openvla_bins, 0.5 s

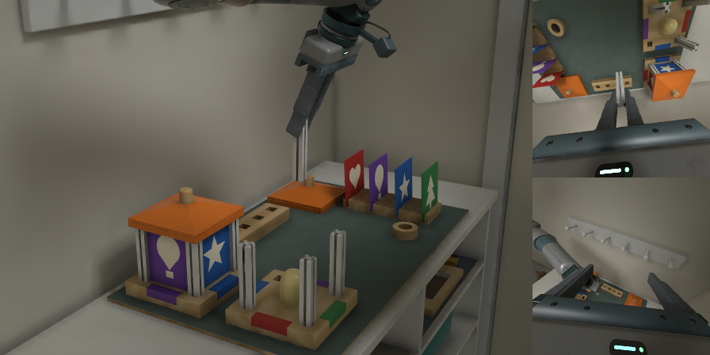R 234 -465 1155, -84 42 34, 20 -33 92, 128. L 55 -87 1198, -33 80 51, -52 30 -80, 17. Camera 577, -1 -94 -34

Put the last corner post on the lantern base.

127 128 128 128 128 128 255 106 183 68 128 127 127 0
